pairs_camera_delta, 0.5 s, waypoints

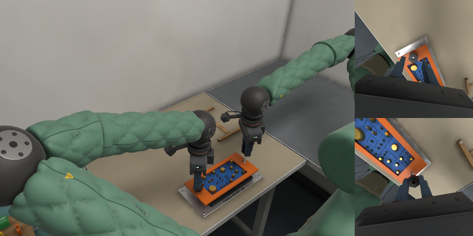R 239 109 1076, 1 79 61, -8 -61 79, 27. L 62 186 967, 1 79 61, 6 -61 79, 44. Camera 1653, -1 -79 -61

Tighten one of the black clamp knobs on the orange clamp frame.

R: position x=+1 y=+12 z=+3 rotation rx=-0.3 ry=+0.1 rz=+0.0 grip=-27 | L: position x=+2 y=+11 z=+7 rotation rx=+0.0 ry=-0.1 rz=-0.3
